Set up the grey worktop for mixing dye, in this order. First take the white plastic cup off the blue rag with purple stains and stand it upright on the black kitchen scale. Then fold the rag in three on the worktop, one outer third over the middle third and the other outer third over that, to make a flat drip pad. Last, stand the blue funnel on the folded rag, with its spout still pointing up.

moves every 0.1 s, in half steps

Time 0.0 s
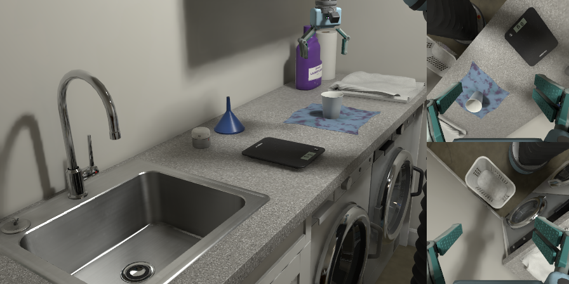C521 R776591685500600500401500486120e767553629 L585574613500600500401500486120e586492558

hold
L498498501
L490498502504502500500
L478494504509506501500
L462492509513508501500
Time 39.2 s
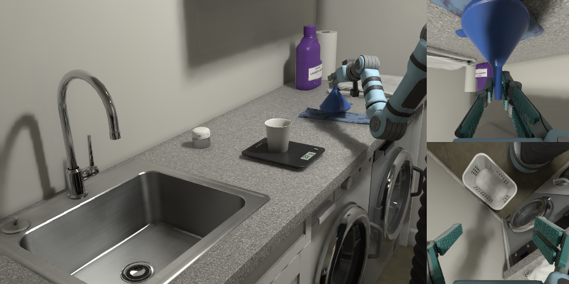C521 R776610685500600500401500486120e767572629 L610609669480542588403500477015e623619568

L524500501
hold
hold
hold
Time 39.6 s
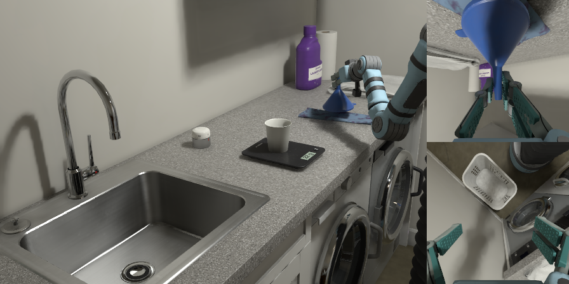C521 R776610685500600500401500486120e767572629 L612609669481542589402500480015e625619569

L501514502
L501528502
L502532499
L501528497
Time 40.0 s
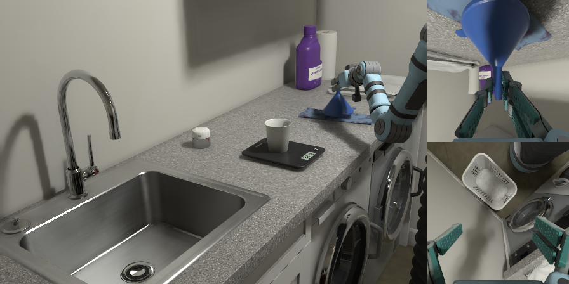C521 R776610685500600500401500486120e767572629 L612614669481542589402500480015e626620567

L499524498
L499520498
L499512498
hold
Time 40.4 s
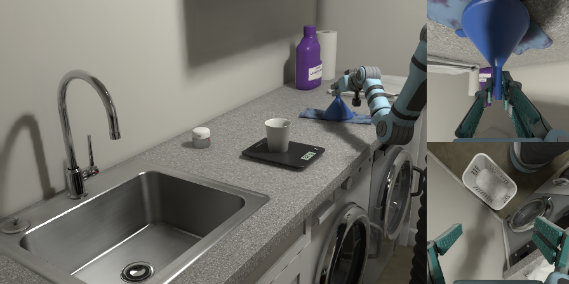C521 R776610685500600500401500486120e767572629 L612618669481542589402500480015e627621565

hold
L500498500500500500510
hold
L500500500
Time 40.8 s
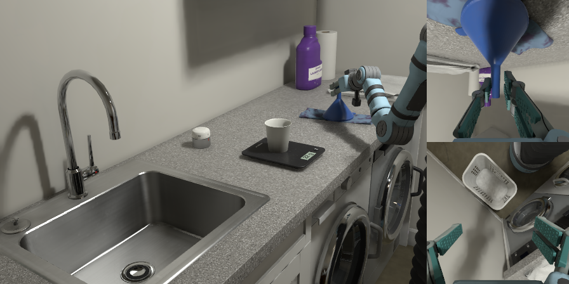C521 R776610685500600500401500486120e767572629 L612618669481542589402500480026e627621565

hold
L500500500500500500520
hold
hold
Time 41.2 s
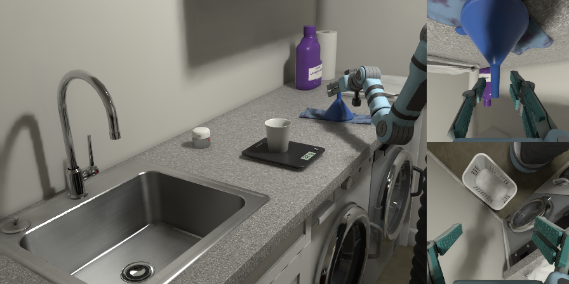C521 R776610685500600500401500486120e767572629 L612618669481542589402500480045e627621565

hold
L499498498500500500509
L501490493
L502480484500500500517
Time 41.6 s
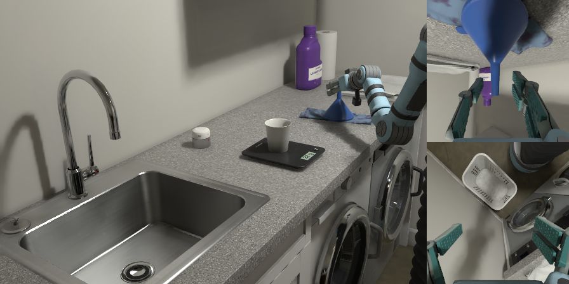C521 R776610685500600500401500486120e767572629 L612616668481543589402500480057e627621565

L505468474
L506460467500500500531
L509450462
L509444458500500500534
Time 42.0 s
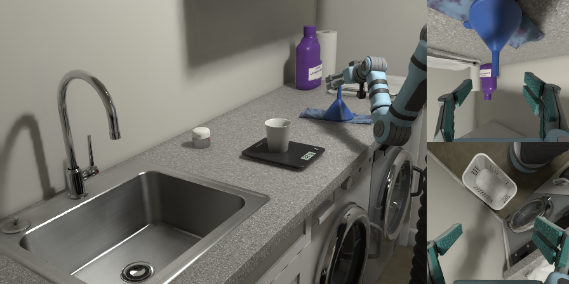C521 R776610685500600500401500486120e767572629 L614607661481542589402500479097e624621563

L509444458
L508446460500500500516
L507456469
L504468479
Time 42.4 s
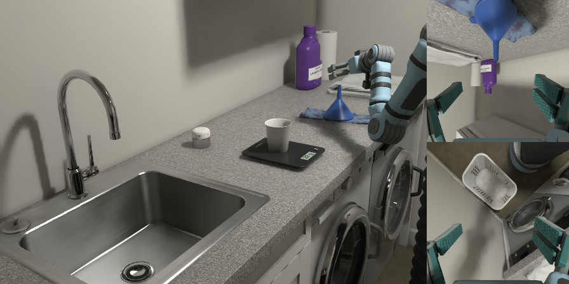C521 R776610685500600500401500486120e767572629 L615597653481542589402500479120e621619564

L502484488
L500494496
hold
hold
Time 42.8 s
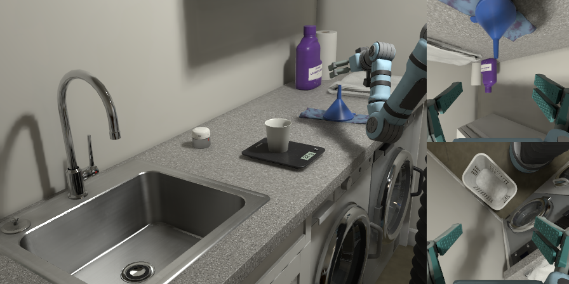C521 R776610685500600500401500486120e767572629 L615596652481542589402500479120e619619564

hold
hold
hold
hold
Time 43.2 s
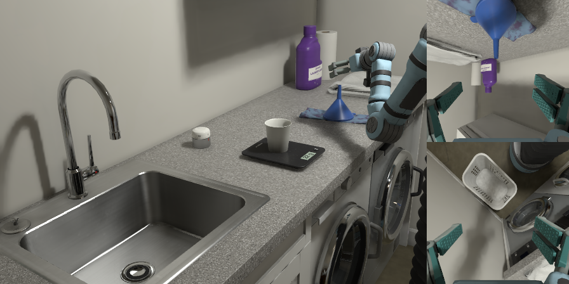C521 R776610685500600500401500486120e767572629 L615596652481542589402500479120e619619564

hold
hold
hold
hold
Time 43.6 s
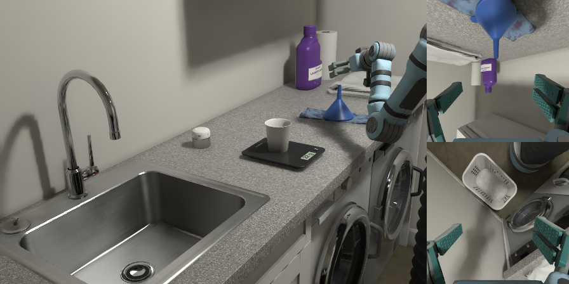C521 R776610685500600500401500486120e767572629 L615596652481542589402500479120e619619564

done
